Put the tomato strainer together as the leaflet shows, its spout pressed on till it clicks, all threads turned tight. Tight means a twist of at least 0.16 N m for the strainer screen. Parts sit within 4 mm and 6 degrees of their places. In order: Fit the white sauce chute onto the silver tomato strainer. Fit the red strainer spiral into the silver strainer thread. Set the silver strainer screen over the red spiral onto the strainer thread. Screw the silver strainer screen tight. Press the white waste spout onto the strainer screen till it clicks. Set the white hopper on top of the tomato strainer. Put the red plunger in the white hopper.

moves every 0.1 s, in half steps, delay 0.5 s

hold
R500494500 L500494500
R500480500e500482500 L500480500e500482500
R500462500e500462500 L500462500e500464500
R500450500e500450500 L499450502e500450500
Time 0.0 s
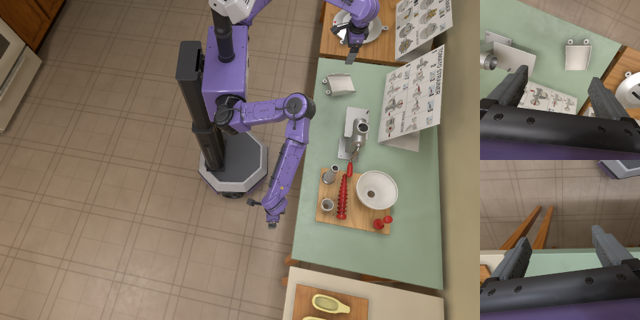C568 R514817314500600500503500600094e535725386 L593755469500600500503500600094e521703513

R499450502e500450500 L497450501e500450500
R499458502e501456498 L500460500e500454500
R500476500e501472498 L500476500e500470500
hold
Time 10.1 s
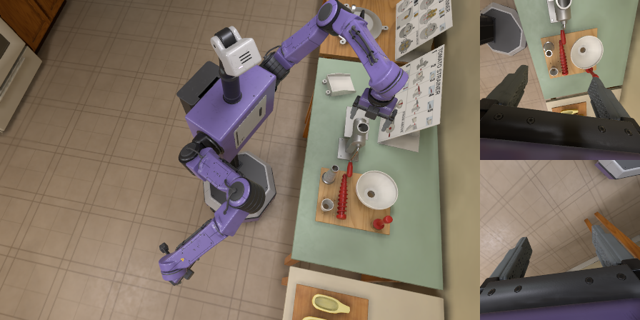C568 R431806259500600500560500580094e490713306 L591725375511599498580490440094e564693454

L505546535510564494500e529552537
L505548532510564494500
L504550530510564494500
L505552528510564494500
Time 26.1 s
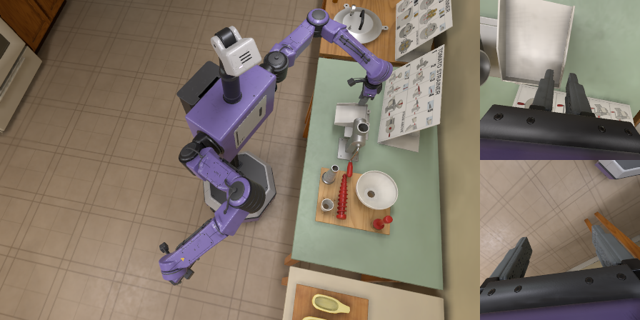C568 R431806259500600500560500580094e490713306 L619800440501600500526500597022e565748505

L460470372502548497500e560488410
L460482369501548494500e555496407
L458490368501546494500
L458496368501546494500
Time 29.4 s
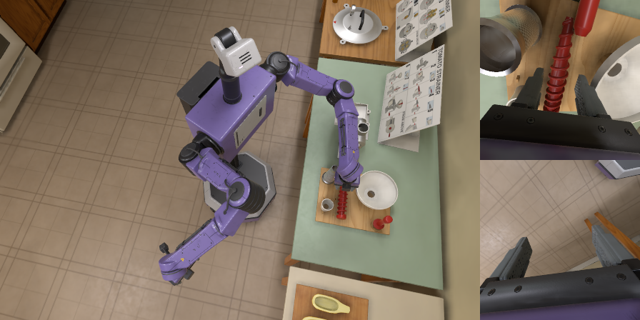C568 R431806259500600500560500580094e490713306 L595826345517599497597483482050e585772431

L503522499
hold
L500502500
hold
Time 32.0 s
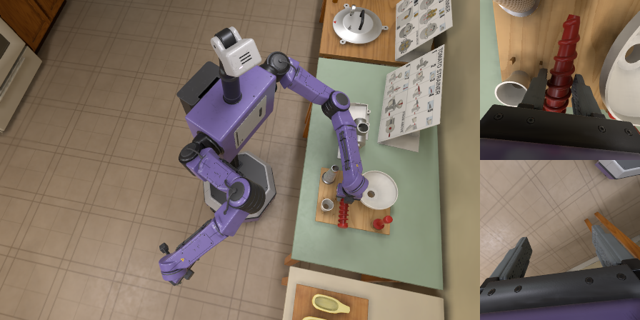C568 R431806259500600500560500580094e490713306 L594825334509600498598491482040e580770418

L461394581e525434565
L465396586500500500500e521430569
L472406597501500498500e515434580
L480416608e509442597
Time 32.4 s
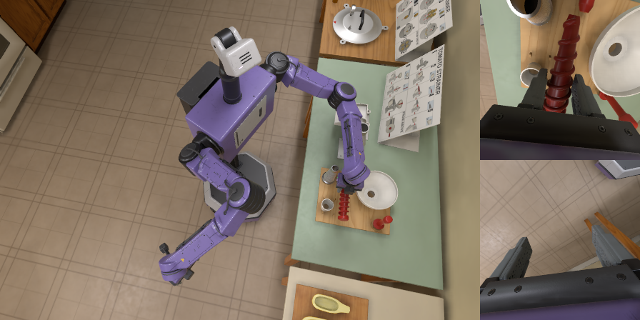C568 R432806259500600500560500580094e490713306 L588804342510599497598490481040e586761426

L489432620e501454607
L498446630502500501500e493470618
L509460634501500498500
L517474636
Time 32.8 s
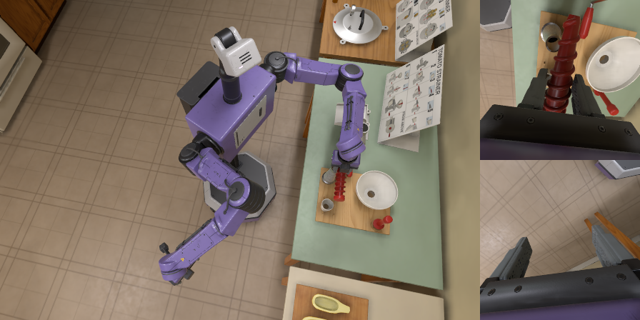C568 R431806259500600500560500580094e490713306 L582785357512599497597488481040e590749440

L523486637
L528494638503500499500
L533502636501500498500
L540508636
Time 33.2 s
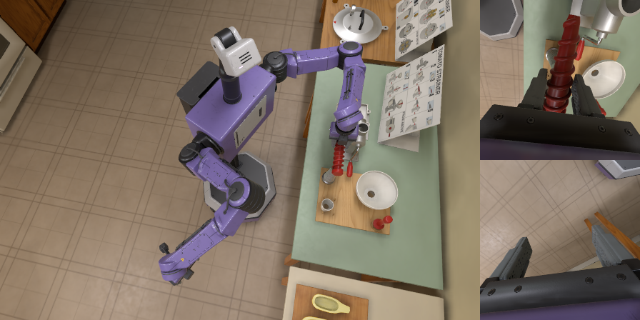C568 R431806259500600500560500580094e490713306 L581774381513599496597487481040e589742462

L547514632501498498500
L554520627
L565528620501500498500
L575536611501500498500e415510560
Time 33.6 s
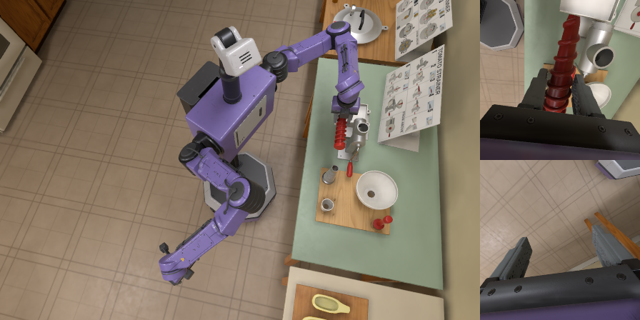C568 R431806259500600500560500580094e490713306 L586772406514599496597486480040e579743488

L586546600502500497500e438506541
L593554587
L594562574500500496500
L587568561
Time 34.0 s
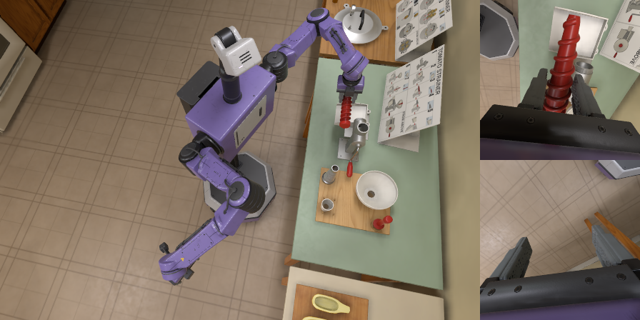C568 R431806259500600500560500580094e490713306 L596775430515599496597485481040e561747507

L562574537
L536576514
L513572494
L502562485
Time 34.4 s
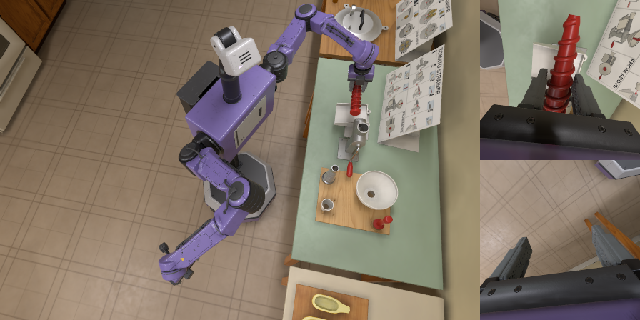C568 R431806259500600500560500580094e490713306 L612785447516599496597484481040e553748513

L497540489
hold
L498504499
hold
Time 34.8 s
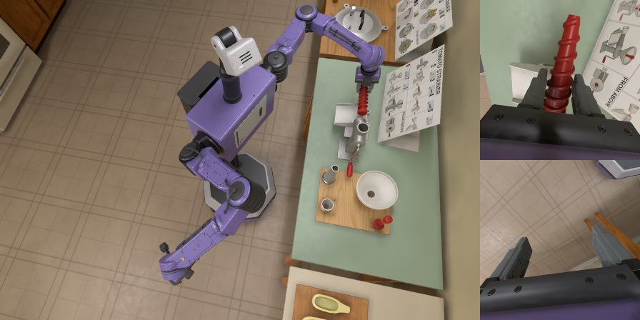C568 R432806259500600500560500580094e490713306 L621799451517599496597483481040e553749513

hold
hold
hold
L499498497
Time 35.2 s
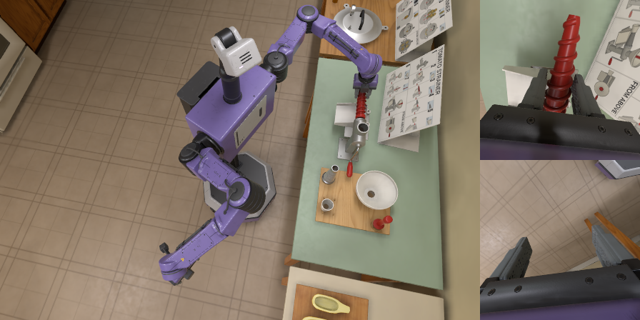C568 R432806259500600500560500580094e490713306 L621804449517598496597483481040e553749512

L498498495
L499498490
L497498489
L497500489
L497500489
L497500489
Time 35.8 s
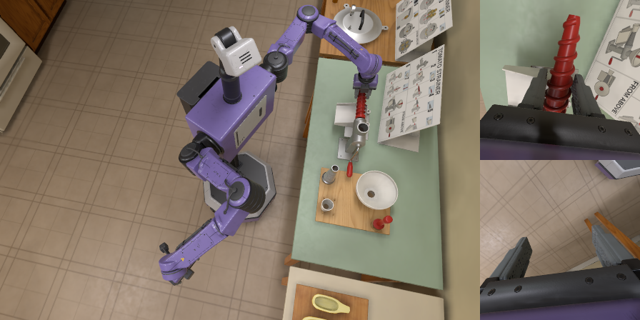C568 R431806259500600500560500580094e490713306 L621804449517598496597483481040e554749512

L497498489
hold
hold
hold
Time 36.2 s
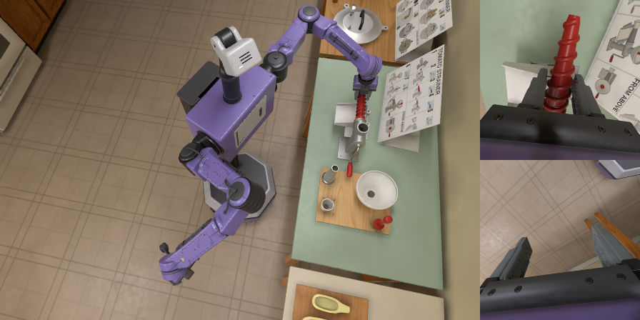C568 R431806259500600500560500580094e490713306 L620804447517598496597483481040e555749511

L495500476
L491500456
L487500438
L487498433
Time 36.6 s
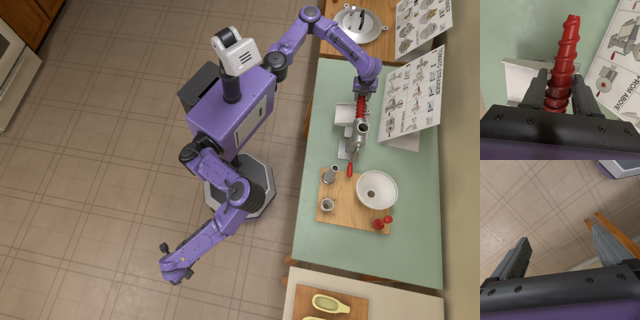C568 R432806259500600500560500580094e490713306 L620804445517598496597483481040e556749511

L486498432
L485498434500500500500
L488498440
L490498448
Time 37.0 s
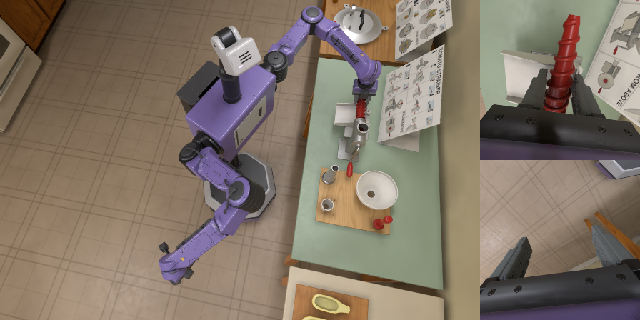C568 R431806259500600500560500580094e490713306 L619804439517598496597483481040e560749508

L492500461
L494500474
L496498486
L498498496
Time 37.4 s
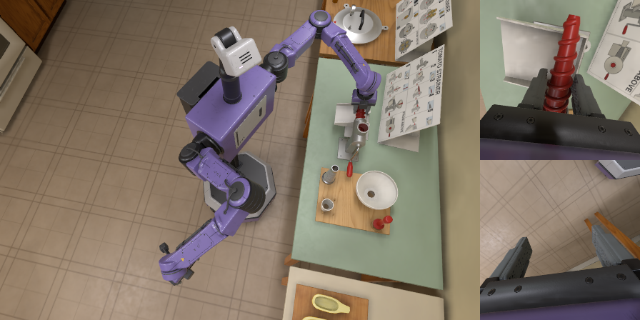C568 R431806259500600500560500580094e490713306 L616804426517598497597483481040e567749502

hold
hold
hold
L500500500500500500514
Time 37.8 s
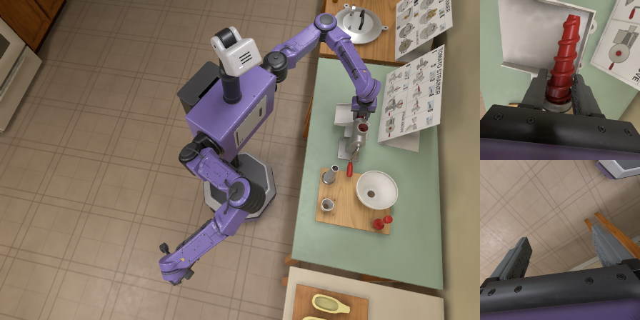C568 R432806259500600500560500580094e490713306 L615804420517598497597483481040e571749499

hold
hold
hold
hold
hold
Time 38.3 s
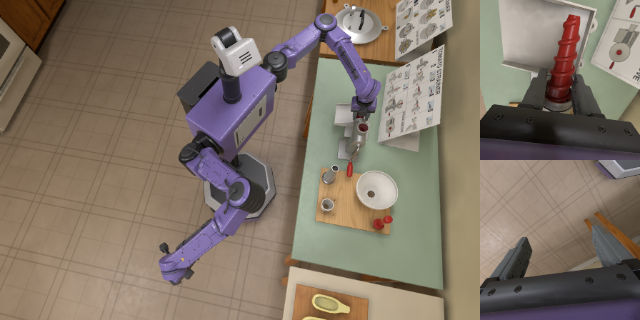C568 R431806259500600500560500580094e490713306 L615804420517598497597483481040e571749499

L495470502
L491438500500498500500
L494412487499488502500
L498408471496476502500
L509406448494458506500
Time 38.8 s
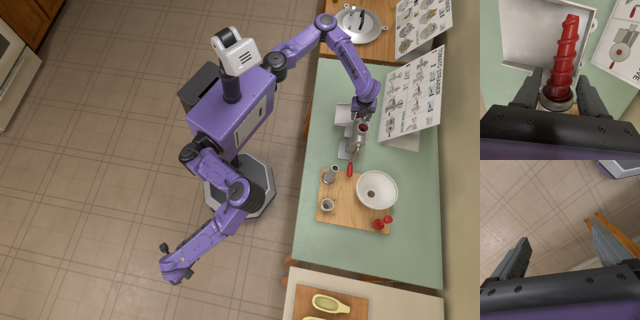C568 R431806259500600500560500580094e490713306 L615804420517598497597483481054e571749499

L514410430493444508500e553474427
L507422410492436509500
L489438397493434508500
L469458388493432508500
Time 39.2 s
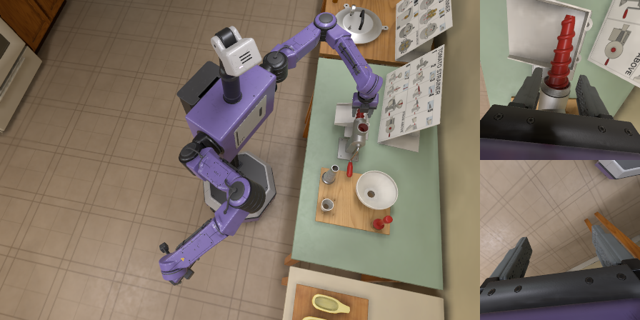C568 R431806259500600500560500580094e490713306 L614792419517599497597483485054e573747497

L454476386493432508500
L443494389493432508500e523468412
L437508393494432506493e516472410
L430522400494432506500e510478421
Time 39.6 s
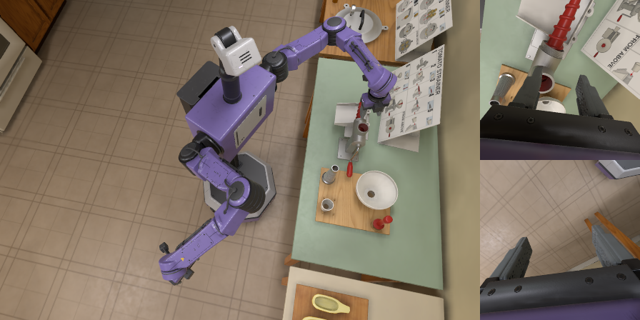C568 R432806259500600500560500580094e490713306 L615776405513599498597488521054e583740481

L423536408494432506500e506480425
L417552423496434507500e503490437
L415568440498434508500e502498444
L424584455498434508500e503510458
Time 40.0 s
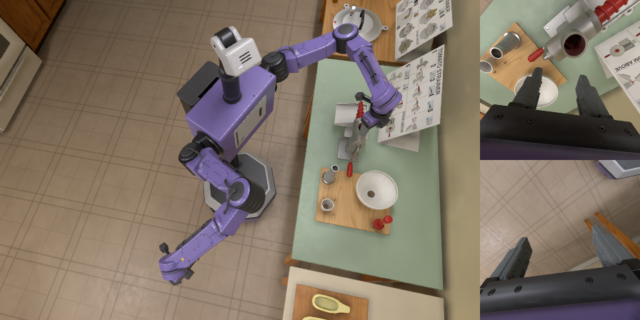C568 R431806259500600500560500580094e490713306 L607772384508600499579494562053e587733464

L440592468496438507500e504518465
L464586482497448505500e505522480
L481570494498462503500e504522489
L494542499498478503500
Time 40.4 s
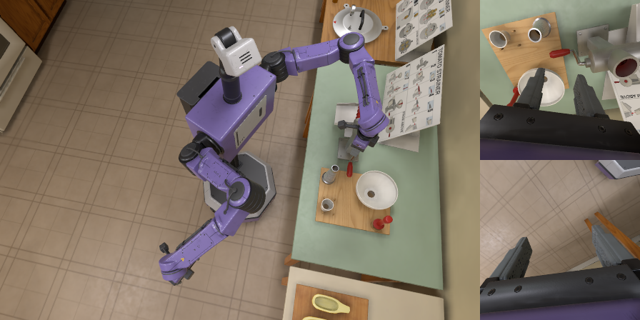C568 R431806259500600500560500580094e490713306 L592779368505600500545498589047e588730450

hold
hold
hold
L500520500
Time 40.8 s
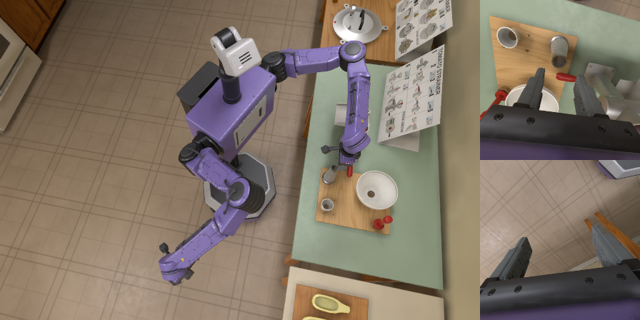C568 R431806259500600500560500580094e490713306 L582795362501600501508499600047e589733445

L502542501
L501556503
L500552500
L500546500e504526498
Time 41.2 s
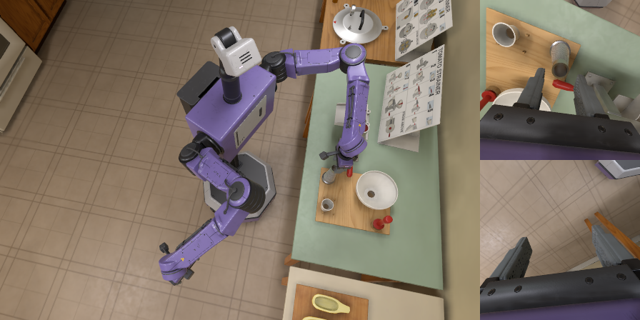C568 R431806259500600500560500580094e490713306 L582799362500600500502500600047e589734445

L500536500e503526495
L500522500
hold
L499502502
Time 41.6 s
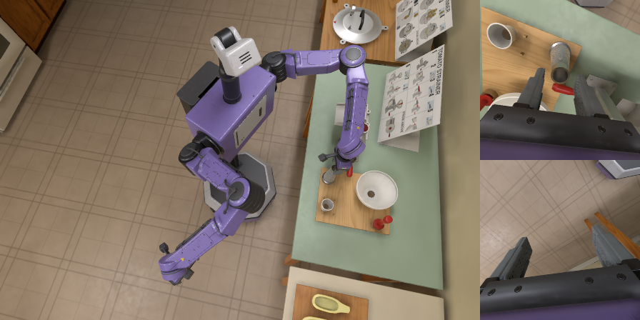C568 R431806259500600500560500580094e490713306 L582806362499600500502500600047e590738444

hold
L499500502501500498460
L500500500501500498460
L500500500500500500460
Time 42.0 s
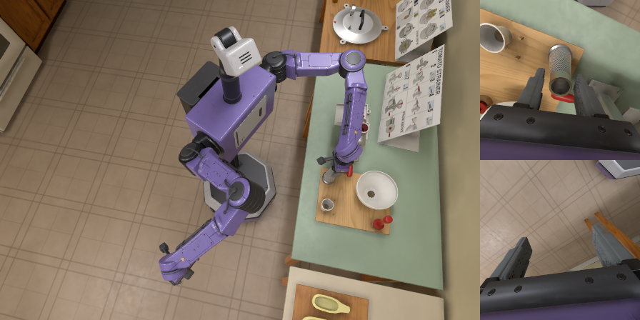C568 R431806259500600500560500580094e490713306 L582812362500600500502500600047e590741444

L500500500500500500490
L500500500500500500490
L500500500500500500490
hold
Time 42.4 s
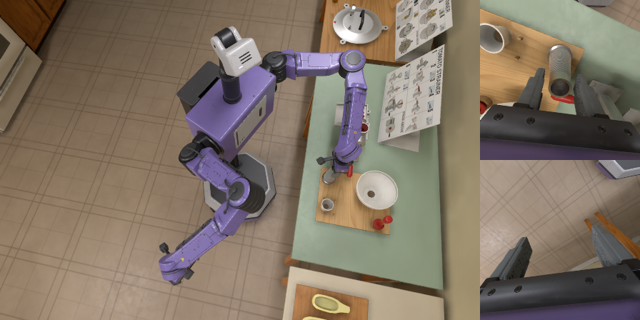C568 R431806259500600500560500580094e490713306 L582813362500600500502500600033e590741444

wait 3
L500470500
L502438501498498499500
L509408508494492499500e496460532
L517400519488482498500e494462554
L531392534477468496500e491468585
